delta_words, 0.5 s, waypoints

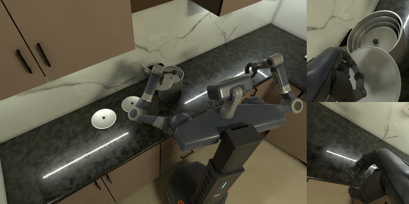R 650 981 1064, 0 100 0, -26 0 97, 32, tips 15 23 124, 24 71 126, 7 70 125, -10 40 66, -21 39 59. L 35 1045 1067, 0 100 -1, -7 -1 -100, 6, tips 18 -31 108, 18 -60 110, 6 -45 63, -10 -43 56, -22 -42 51. Base. Camera 1321, -1 77 64, 100 2 0

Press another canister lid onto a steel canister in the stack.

R right 0 tipaway 0 open 1t500500500i500500500r500500500l500500500 L right 69 up 10 away 105 cw 3 close 6t501479486i505522485m500500500r500501499l500500500 B500500500
